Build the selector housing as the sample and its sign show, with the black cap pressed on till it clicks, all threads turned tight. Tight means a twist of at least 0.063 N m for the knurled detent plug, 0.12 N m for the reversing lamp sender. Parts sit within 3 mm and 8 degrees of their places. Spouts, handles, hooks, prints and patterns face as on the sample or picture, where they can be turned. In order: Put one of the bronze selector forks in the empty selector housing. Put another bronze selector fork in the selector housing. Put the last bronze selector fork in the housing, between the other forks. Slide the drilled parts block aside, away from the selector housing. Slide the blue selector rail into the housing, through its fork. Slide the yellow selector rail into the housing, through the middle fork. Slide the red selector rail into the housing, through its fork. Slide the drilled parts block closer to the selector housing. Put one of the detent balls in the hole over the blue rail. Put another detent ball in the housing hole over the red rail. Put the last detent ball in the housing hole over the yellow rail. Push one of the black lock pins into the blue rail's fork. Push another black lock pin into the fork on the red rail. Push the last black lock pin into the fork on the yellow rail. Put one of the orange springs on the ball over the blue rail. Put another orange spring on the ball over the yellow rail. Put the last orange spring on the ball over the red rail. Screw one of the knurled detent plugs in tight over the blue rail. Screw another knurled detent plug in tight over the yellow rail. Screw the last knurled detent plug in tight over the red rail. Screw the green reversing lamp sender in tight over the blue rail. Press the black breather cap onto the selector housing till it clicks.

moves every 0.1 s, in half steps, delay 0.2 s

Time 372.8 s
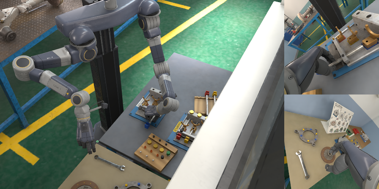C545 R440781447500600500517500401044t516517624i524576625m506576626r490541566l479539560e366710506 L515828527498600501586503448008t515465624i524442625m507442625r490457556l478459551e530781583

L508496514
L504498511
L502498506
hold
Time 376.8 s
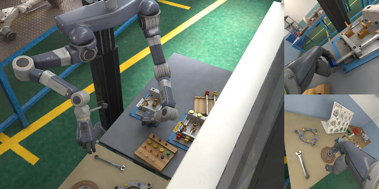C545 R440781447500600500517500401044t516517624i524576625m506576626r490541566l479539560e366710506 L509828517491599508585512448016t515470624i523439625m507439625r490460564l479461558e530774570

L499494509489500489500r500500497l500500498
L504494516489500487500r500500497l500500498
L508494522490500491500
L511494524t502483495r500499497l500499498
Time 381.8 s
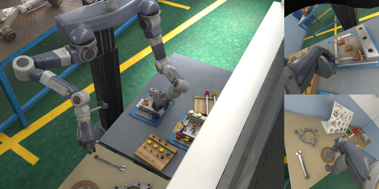C545 R440781448500600500517500401044t516517624i524576625m506576626r490541566l479539560e366710506 L530815535506600499599494491027t515474624i524433625m506432626r490460563l478460556e533784597

L568496521500428496500r500500502
L568498521501430497500l501500502
L568498521501430497500r500500501
L568498521501430497500
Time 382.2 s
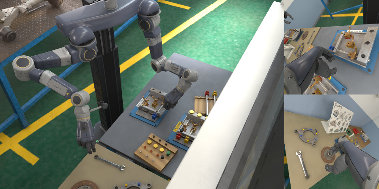C545 R440781447500600500517500401044t516517624i524576625m506576626r490541566l479539560e366710506 L546814541507600505586491550027t515474624i524433625m506432626r490460565l478460558e527787606

L566498522503430497500l500501501
L567498524503428497500
L569496523503428497500
L568496521502430499500
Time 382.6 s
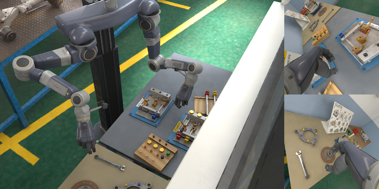C545 R440781447500600500517500401044t516517624i524576625m506576626r490541566l479539560e366710506 L559814545505599510554489584027t515474624i524433625m506432626r490460566l479461559e524788608

L570498521502430499500
L571498523504430499500
L569498523504430499500
L569496523502428499500
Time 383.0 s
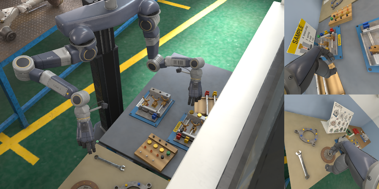C545 R440781448500600500517500401044t516517624i524576625m506576626r490541566l479539560e366710506 L574814549499599513503487599027t515474624i524433625m506432626r490460566l478461560e522788609

L568498521502428499500
L568498521502430499500
L569500523503430501500
L569502523503428501500
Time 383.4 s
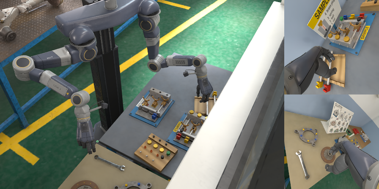C545 R440781448500600500517500401044t516517624i524576625m506576626r490541566l479539560e366710506 L591813555491599513446485583027t515474624i524433625m506432626r490460566l478461560e524788608

L567506524503428501500
L567510524503430501500
L562522524501434502500
L555530520501442502500
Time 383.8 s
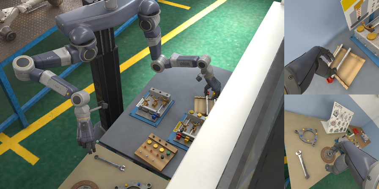C545 R440781448500600500517500401044t516517624i524576625m506576626r490541566l479539560e366710506 L604814559485598509414482548027t515474624i524433625m506432626r490460566l478461560e528787606

L535530513500462500500
L515526505499484498500
L503516503500494500500
L500506504
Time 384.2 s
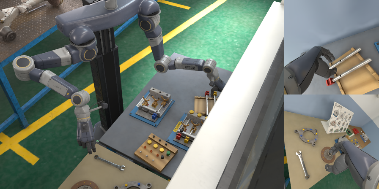C545 R440781448500600500517500401044t516517624i524576625m506576626r490541566l479539560e366710506 L614820562481598503403481515027t515474624i524433625m506432626r490460566l478461560e533785602

hold
hold
L500500500
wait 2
L499508503
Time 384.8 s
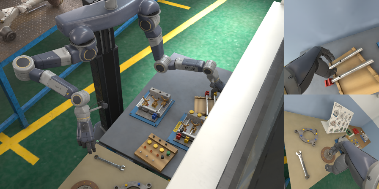C545 R440781448500600500517500401044t516517624i524576625m506576626r490541566l479539560e366710506 L614822562481598503403481514027t515474624i524433625m506432626r490460566l478461560e533786602

L500518504501500502500
L500526504
L501528504499500503500
L501524502
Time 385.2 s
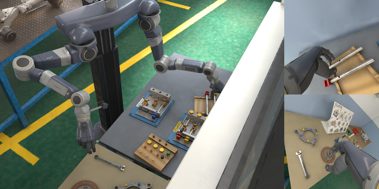C545 R440781448500600500517500401044t516517624i524576625m506576626r490541566l479539560e366710506 L614825562480598503403480514027t515474624i524433625m506432626r490460566l478461560e532786603

L501518502500500500500t500497500i499503500m500505500
L498510501t500496500i499504500
Lt500496500i500504500m500506499
Lt500496500i500504500m500506499
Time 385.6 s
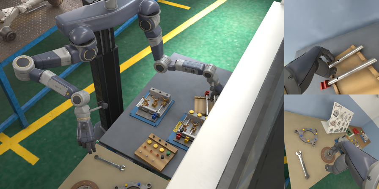C545 R440781448500600500517500401044t516517624i524576625m506576626r490541566l479539560e366710506 L614830562479598503403479514023t515473624i524434625m506435626r490460566l478461560e532786603

Lt500497500i500504500m500505500
Lt500497500i500504500m500504500
Lt500497500i500504500m500499500
Lt500499500i500504500
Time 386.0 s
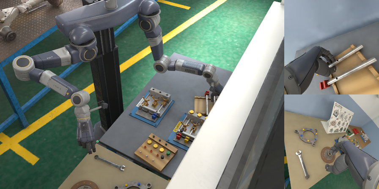C545 R440781448500600500517500401044t516517624i524576625m506576626r490541566l479539560e366710506 L614830562480598503403479514013t515468624i524439625m506441625r490460566l478461560e532786603

Lt500501500i500505500
Lt501493498i499503499m500504499r500500499l501500499
Lt501485495i499505497m500508497r500500497l501499497
Lt502478492i498507496m499510496
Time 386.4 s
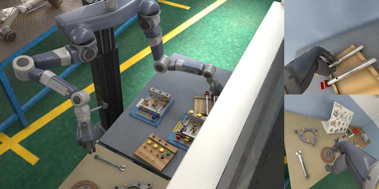C545 R440781448500600500517500401044t516517624i524576625m506576626r490541566l479539560e366710506 L614830562480598503403479514012t515469624i524443626m506440625r490460566l478461560e532786603

L501496502t502481493i498508496r500500497l501500497
L501484502t502482494i498509497r500500497l501500498
L501468502t502483494l500500498
L501446502r500500497l500500498e515496501
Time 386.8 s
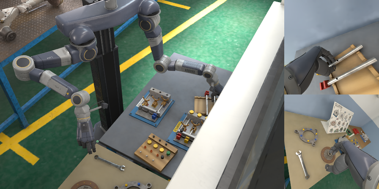C545 R440781448500600500517500401044t516517624i524576625m506576626r490541566l479539560e366710506 L614829562479598503403479514008t515465623i523442625m506442625r490460562l479461556e532786603

L498428501500502500500e519494499
L483424494499514498500m500509496r500499497l500499498
L463432486499530496500
R499500503 L437452475499550496500
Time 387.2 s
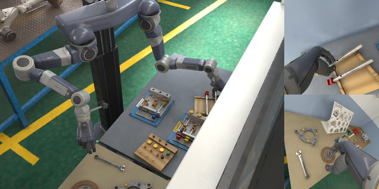C545 R440781448500600500517500401044t516517624i524576625m506576626r490541566l479539560e366710506 L613815561481598504404480518008t515465624i523442625m506442625r490460559l479460553e534785603

L419468466498564494500r500499498l500499498
L409480464495572493500
L407488463493574494500
L407496464493574494500t501483494r500499499l500499500
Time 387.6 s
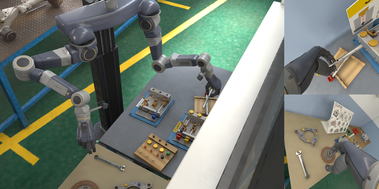C545 R440781448500600500517500401044t516517624i524576625m506576626r490541566l479539560e366710506 L600808556487599509416484552008t515465624i523442625m506442625r490459557l478459552e529787605

L407498464492574497500
L410498466493574498500
L410498466491574499500
L410498466489574500500
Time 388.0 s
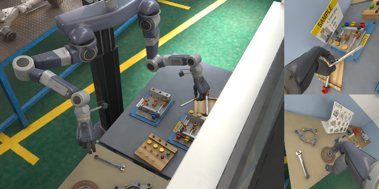C545 R440781448500600500517500401044t516517624i524576625m506576626r490541566l479539560e366710506 L580807547496600509457491590008t515465624i523442625m506442625r490458556l478458551e520789609

L410498466492572501500
L412498465492572501500
L412498465491574504500
L410498466491574504500
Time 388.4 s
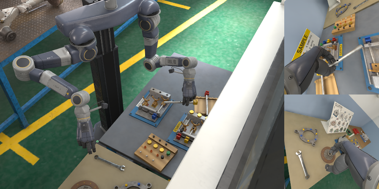C545 R440781448500600500517500401044t516517624i524576625m506576626r490541566l479539560e366710506 L560807539501600503511497599008t515465624i523442625m506442625r490458556l478458551e517789611

L412498465491574505500
L413498467492574507500
L414496466494572507500
L414496464495572508500
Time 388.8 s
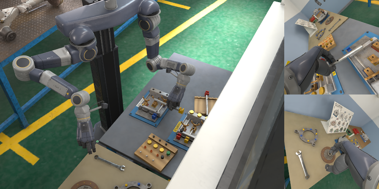C545 R440781448500600500517500401044t516517624i524576625m506576626r490541566l479539560e366710506 L540807531498600497563504578008t515465624i523442625m506442625r490458556l478458551e521789608

L412498465495572508500
L412498465497572508500
L414498464497574510500
L413500462500574511500
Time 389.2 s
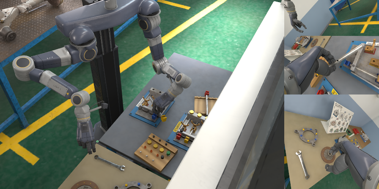C545 R440781447500600500517500401044t516517624i524576625m506576626r490541566l479539560e366710506 L521807523490599497594510533008t515465624i523442625m506442625r490458556l478458551e530786599

L414504464500572511500
L416514463501570508500
L421526466501566508500
L440544476500548506500
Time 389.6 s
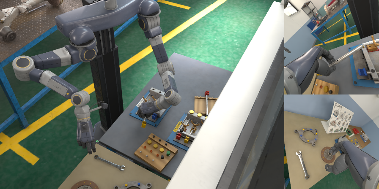C545 R440781447500600500517500401044t516517624i524576625m506576626r490541566l479539560e366710506 L501809514483598504596517478008t515465624i523442625m506442625r490458556l478458551e536777580

L465558487500528504500
L489560498501512502500
L501552502
L505540509
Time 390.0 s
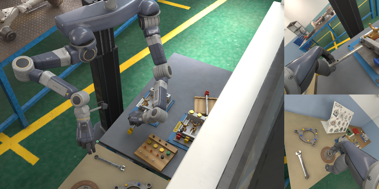C545 R440781447500600500517500401044t516517624i524576625m506576626r490541566l479539560e366710506 L490819509482598511583521449008t515465624i523443625m506443625r490458556l478458551e530767562

L507526512
L509512518
L510502520
L508498514
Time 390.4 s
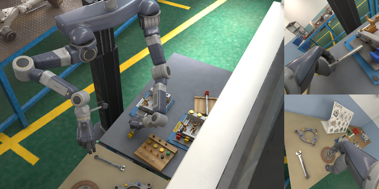C545 R440781448500600500517500401044t516517624i524576625m506576626r490541566l479539560e366710506 L491828511482598512583521449008t515466624i523443625m506443625r490458556l478458551e528767561

L505498509
hold
hold
hold
